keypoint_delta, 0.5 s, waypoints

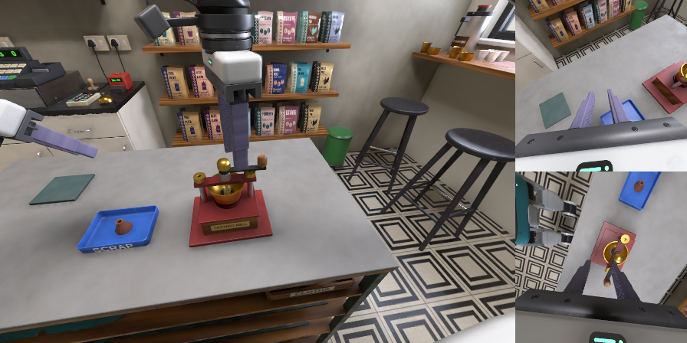R -41 203 306, 0 100 0, -38 0 92, 50. L -384 236 369, 16 79 60, 97 0 -26, 32. Base. Camera 435, 0 63 78, 100 0 0

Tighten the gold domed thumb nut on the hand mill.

R547496444505500490498501508 L500500500500500499500500499 B500500500
